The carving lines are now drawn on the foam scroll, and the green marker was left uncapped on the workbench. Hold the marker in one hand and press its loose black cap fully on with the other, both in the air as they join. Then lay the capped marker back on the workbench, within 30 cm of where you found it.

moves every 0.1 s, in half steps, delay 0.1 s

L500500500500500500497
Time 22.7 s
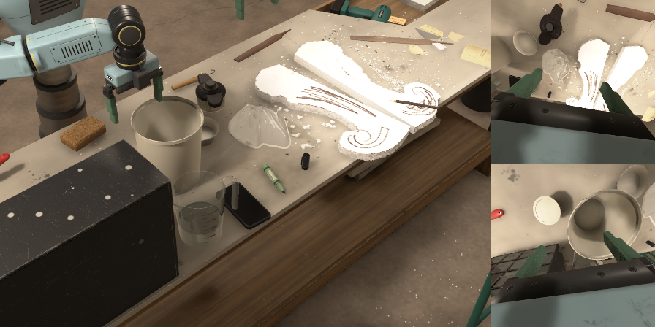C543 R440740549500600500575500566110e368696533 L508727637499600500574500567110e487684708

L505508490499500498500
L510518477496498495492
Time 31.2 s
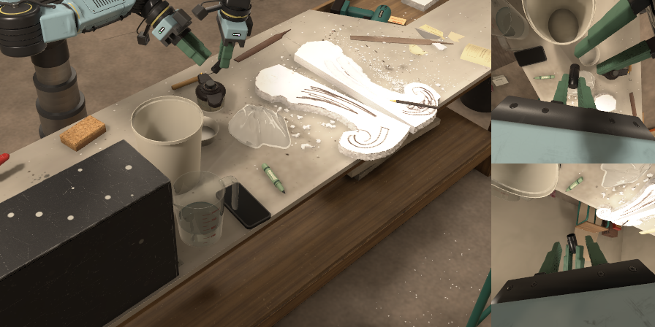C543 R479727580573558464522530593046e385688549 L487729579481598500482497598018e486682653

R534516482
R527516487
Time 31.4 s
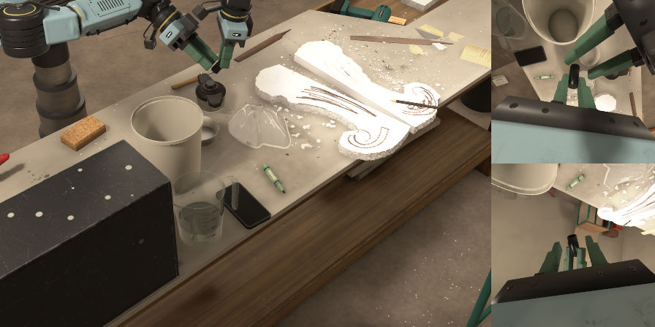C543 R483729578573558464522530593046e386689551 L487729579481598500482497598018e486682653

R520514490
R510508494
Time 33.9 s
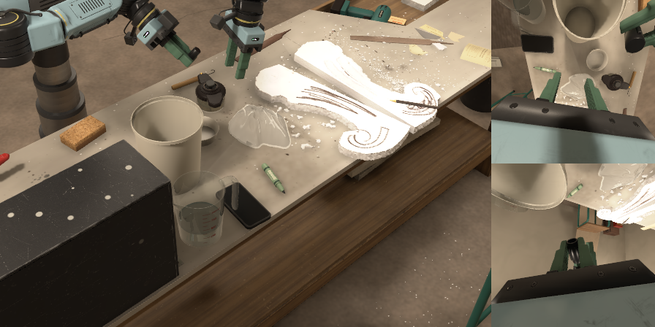C543 R470727578572561467527519594019e379690543 L494734576481598490453500588046e487684654

R515488462533516498500 L518542486494464502500e505512507
R520492462533516498500 L519542488496464501500
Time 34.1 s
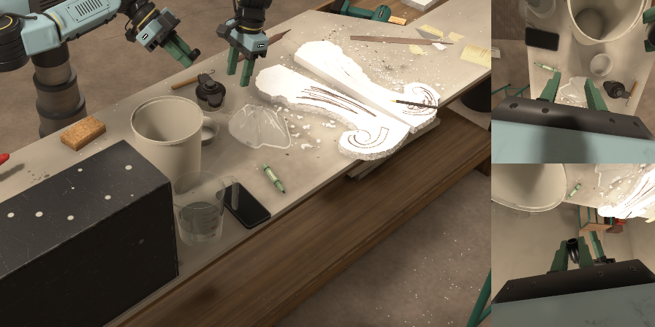C543 R471725574571564470533507594019e377691541 L496738575482597485441501581046e488686655

R521496460533516496500 L518540486496464500500
R523498459533514496500 L518540486494466500500
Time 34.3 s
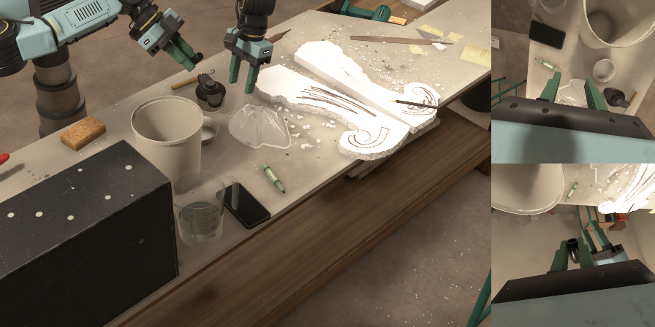C543 R473724570570567474539495592019e376692539 L498743573484597482430502572046e488687656

R525496458531514497500 L519540488494466502500
R525496458531516497500 L519542488496464501500
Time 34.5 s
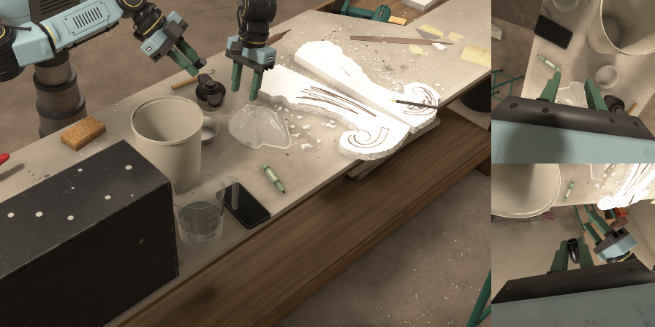C543 R475724565570568479543483588019e374695538 L500747572486597478422503562046e488689656

R525498458533516496500 L519542488496464501500
R525498458533516498500 L518540486494466500500
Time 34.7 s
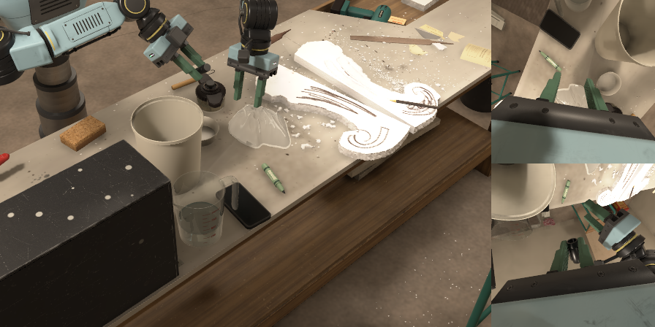C543 R478724560570570483548472583019e374696538 L502752570489596475414503550046e489691656

R525496458532514498500 L519540488494466500500
R527496459531514497500 L519540488496464500500
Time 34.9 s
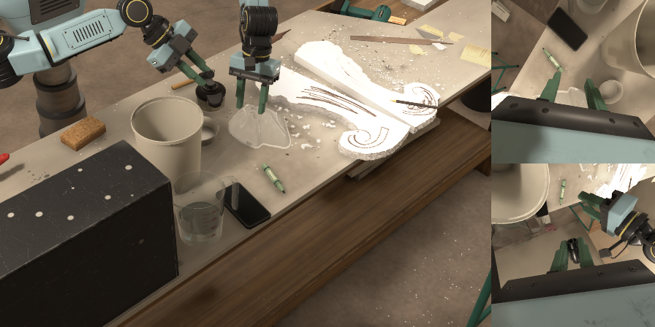C543 R480723556569571488553461576019e374698537 L504757569492596472408504538046e489694656

R527498459533516496500 L519542488496464501500
R523498461531516497500 L519542488494466502500
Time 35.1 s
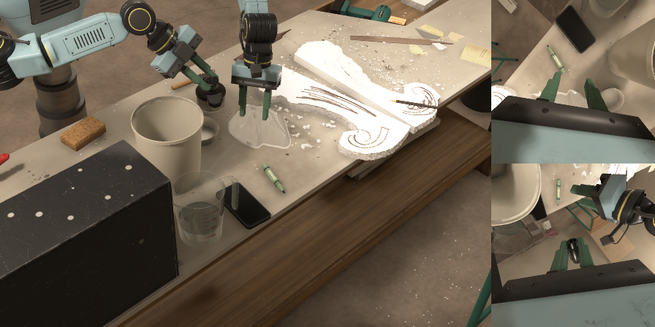C543 R483723551570571493556452567019e374699538 L506761568496595470403504525046e489695656

R522496463527514498500 L519540488494464500500
R519496471523512498500 L520540490496464500500
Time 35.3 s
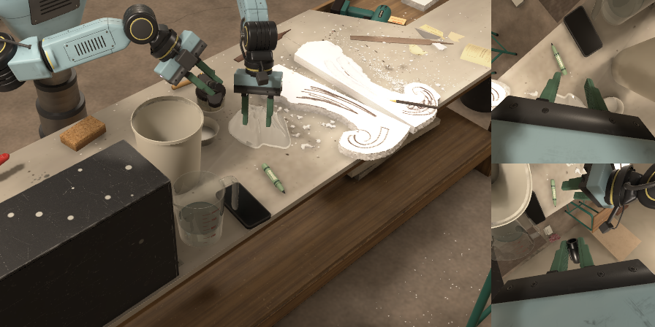C543 R486723547571571497559444558019e375701539 L508766566499595467401503512046e488698655

R513498478518508497500 L521540488496466501500
R508500486510504498500 L519542488494466502500
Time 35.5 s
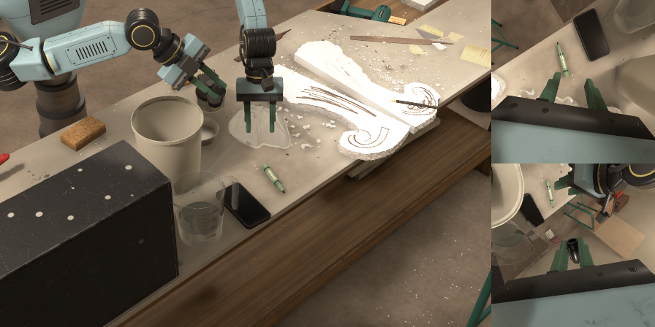C543 R488722544571570500561439550019e376701540 L510770565504594466400503498046e488700654

R504498494504502499500 L519542488494464500500
L520546490496464500500
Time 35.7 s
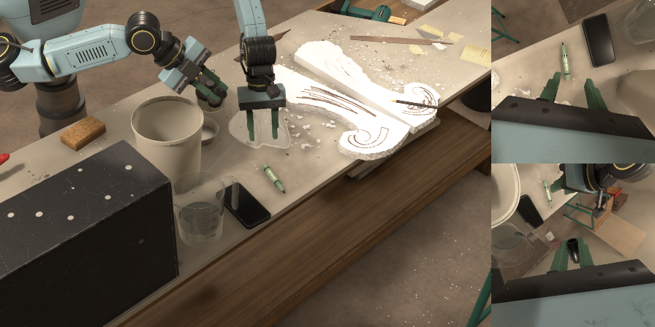C543 R488722542572570501561437548019e377702540 L512775563507593465401502485046e487702652

L522550489496466501500
L519556488496470501500
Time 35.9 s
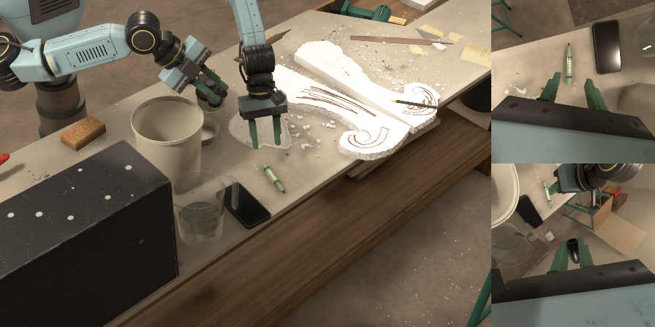C543 R488722543572570501561436548019e377702540 L514780562512593465404501471046e486704650

L516562487497476499500
R500500500 L511558489497484499500
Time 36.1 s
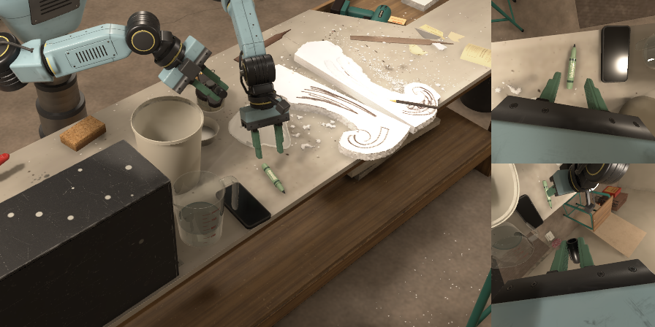C543 R488722542572570501561437548019e377702540 L516787561515593465408500461046e484708647

L507548491
L504532494
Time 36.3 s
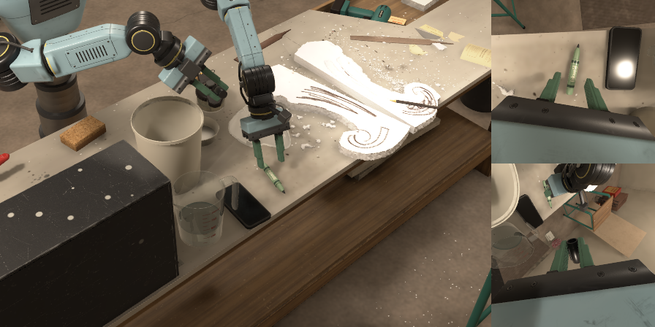C543 R488722542572570501561437548019e377702540 L517793560517592465410500457046e482713643

hold
L500502500
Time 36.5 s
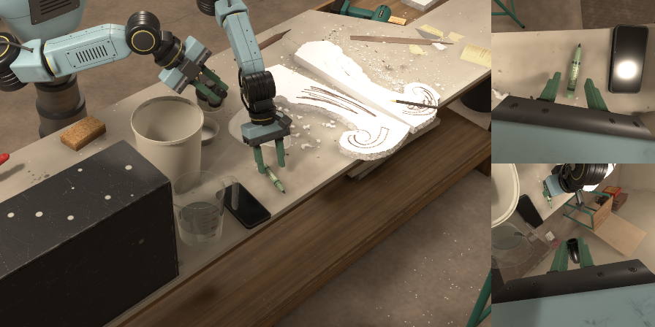C543 R488722542572570501561437548019e377702540 L518796559517592465410500457046e480716641

hold
hold
hold
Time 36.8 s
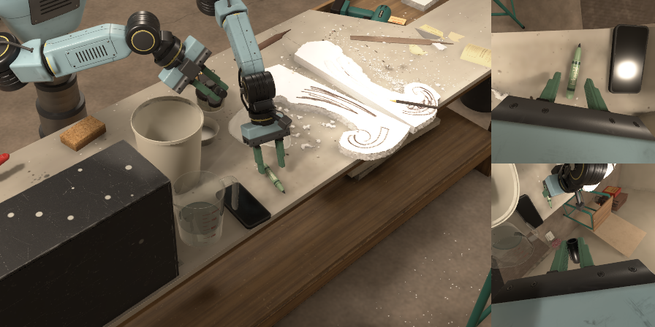C543 R488722542572570501561437548019e377702540 L518796559517592465410500457046e480716641

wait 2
L500502500
L501506497
L500508496501500502496
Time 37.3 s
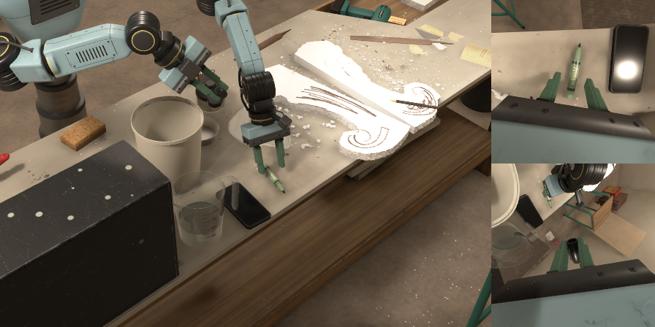C543 R488722542572570501561437548019e377702540 L518796559517592465410500457046e480716641

L500508496
L500510496500500500496
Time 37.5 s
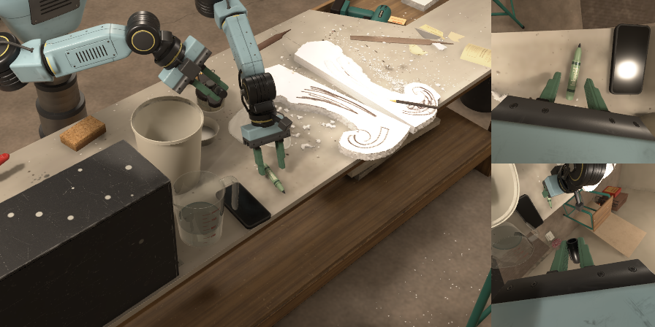C543 R488722542572570501561437548019e377702540 L518797559516592465410500457045e479717640

L500510496
L500508496
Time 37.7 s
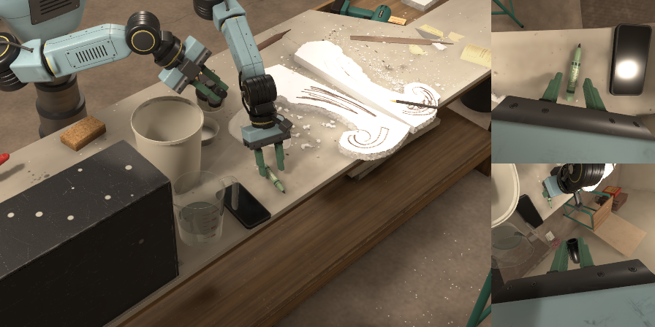C543 R488722542572570501561437548019e377702540 L518798558516592465410500457041e478718639

L501510497
L503510497502500499496
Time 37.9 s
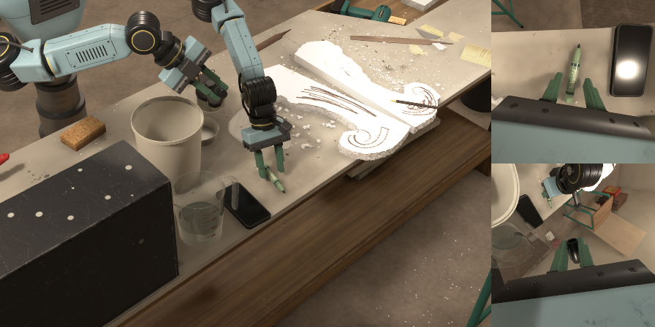C543 R488722542572570501561437548019e377702540 L518799558516592465410500457041e477719638

L500510496
L500508496
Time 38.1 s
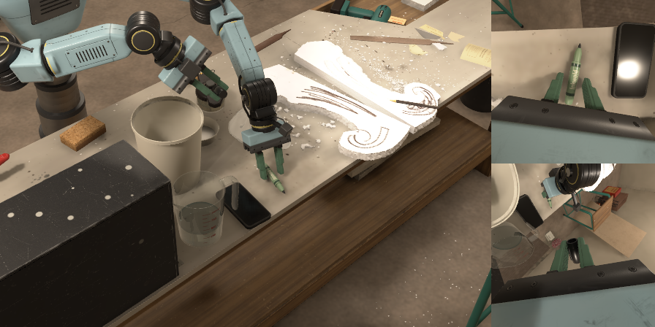C543 R488722542572570501561437548019e377702540 L518800557517593466410500457037e476720637

L501508497
L501508497
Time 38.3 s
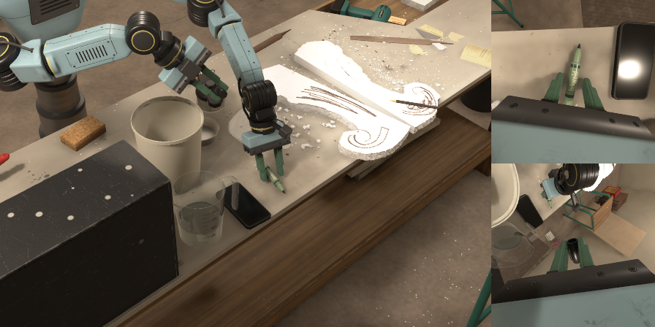C543 R488722542572570501561437548019e377702540 L518801557517593466410500457037e475721636

hold
L500502500500500500497
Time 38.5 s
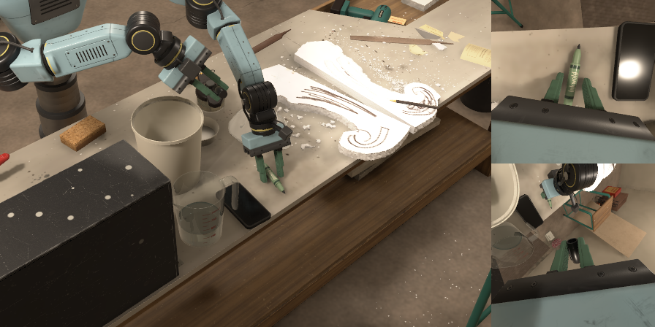C543 R488722542572570501561437548019e377702540 L518802557517593466410500457037e474722635

L500502500500500500497
hold
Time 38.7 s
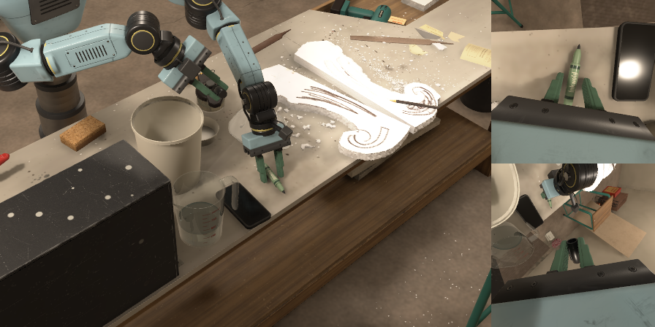C543 R488722542572570501561437548019e377702540 L518802557516593466410500457036e474722635

hold
hold
L500502500500500500466
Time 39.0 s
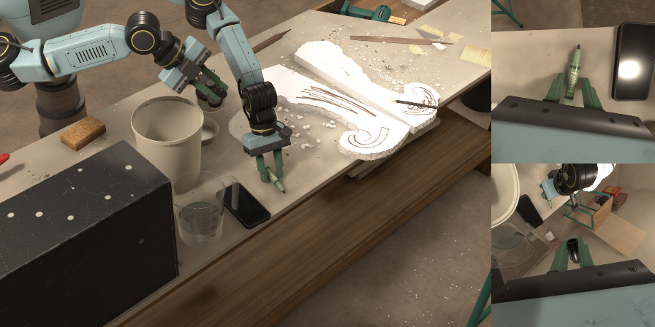C543 R488722542572570501561437548019e377702540 L518802556516593466410500457034e474722635

hold
L503502501
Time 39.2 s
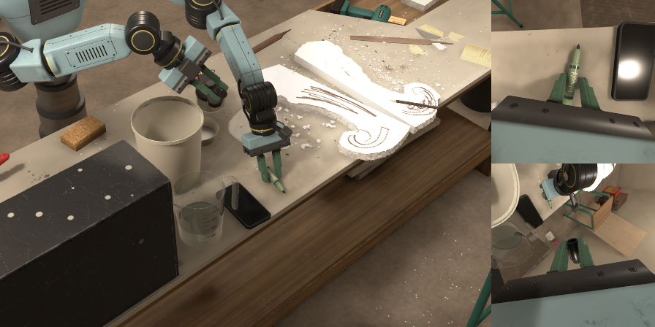C543 R488722542572570501561437548019e377702540 L518802556516593466410500457020e474722635

hold
hold
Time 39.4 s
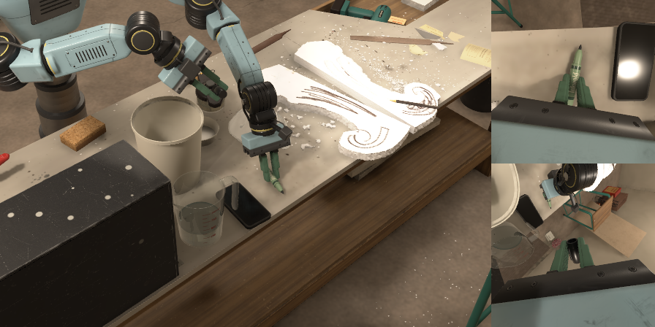C543 R488722542572570501561437548019e377702540 L518802556516593466410500457015e473722635

hold
L501484502
